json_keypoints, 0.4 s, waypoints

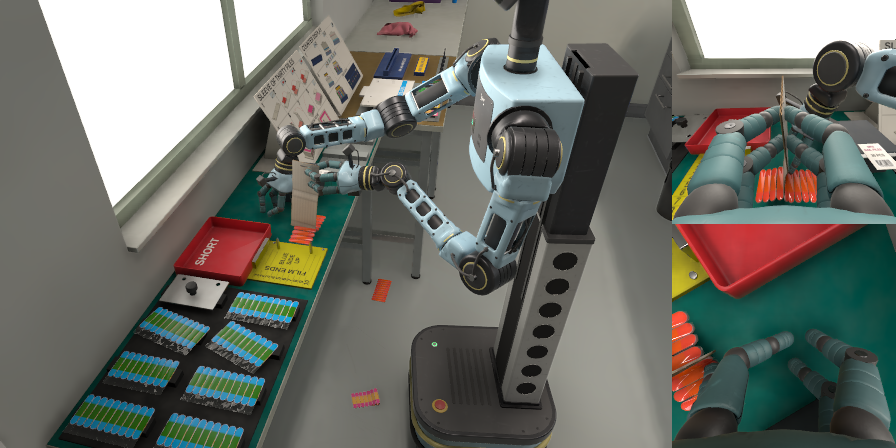R 635 -95 820, 26 18 -95, 77 -63 9, 12, tips 18 2 126, 19 30 131, -19 12 131, -19 -80 124. L 511 -28 982, 96 -23 -14, -23 -97 0, 0, tips 19 5 129, 19 -6 130, -19 -3 130, -19 8 130. Base. Camera 335 1083 1675, 9 -79 -60, -100 -8 -3
{"right": {"points": [603.3, -115.8, 933.9, 622.4, -84.7, 818.5, 646.8, -104.6, 821.5], "thumb": [18.3, 2.2, 126.1], "index": [18.6, 30.1, 131.4], "middle": [-18.6, 12.2, 131.3], "ring": [-18.6, -79.7, 124.1]}, "left": {"points": [395.7, -0.7, 998.3, 509.1, -37.6, 981.8, 513.7, -18.1, 981.8], "thumb": [18.7, 5.0, 129.3], "index": [18.6, -6.1, 129.6], "middle": [-18.6, -3.2, 129.7], "ring": [-18.6, 7.9, 129.8]}, "base": [0.0, 0.0, 0.000]}

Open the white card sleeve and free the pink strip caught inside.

{"right": {"points": [601.6, -114.1, 923.2, 623.7, -84.8, 807.8, 647.8, -104.6, 811.7], "thumb": [18.2, 2.4, 126.0], "index": [18.6, 30.2, 131.4], "middle": [-18.6, 5.3, 130.4], "ring": [-18.6, -73.8, 127.6]}, "left": {"points": [391.5, 0.5, 995.2, 505.3, -36.5, 981.7, 509.9, -17.0, 981.5], "thumb": [18.2, -18.3, 114.2], "index": [18.6, 33.6, 92.8], "middle": [-18.6, 32.9, 97.6], "ring": [-18.6, -32.0, 94.9]}, "base": [-0.1, 0.0, 0.000]}
